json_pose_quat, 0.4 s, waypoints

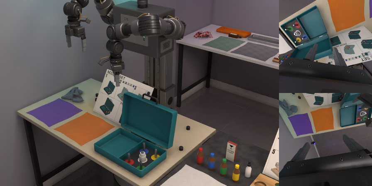R 520 -85 551, 0 0 -100, 0 100 0, 110. L 431 121 367, 0 0 -100, -61 -79 0, 51. Base. Camera 1687 1350 1230, -67 -57 -47, -64 77 -2
{"right": {"position": [0.520, -0.085, 0.551], "rotation": [0.000, 0.000, -1.000, 0.000], "gripper": 0.110}, "left": {"position": [0.431, 0.121, 0.367], "rotation": [0.002, -0.946, 0.324, 0.001], "gripper": 0.051}, "base": [0.000, 0.000, 0.000]}

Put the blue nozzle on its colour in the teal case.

{"base": [-0.039, 0.000, -0.016]}
